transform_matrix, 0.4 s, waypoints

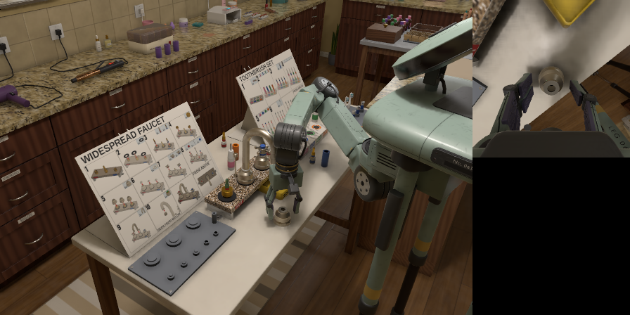R 390 217 904, 0 0 -100, -51 -86 0, 68. Base. Camera -210 918 1664, 64 -55 -54, -65 -76 0
matrix: 0.860 -0.511 -0.002 0.390 -0.511 -0.860 0.002 0.217 -0.002 0.000 -1.000 0.904; gripper: 0.068
base: 0.000 0.000 0.000

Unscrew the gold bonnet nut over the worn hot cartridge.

matrix: 0.615 -0.789 0.001 0.393 -0.789 -0.615 0.005 0.220 -0.003 -0.004 -1.000 0.968
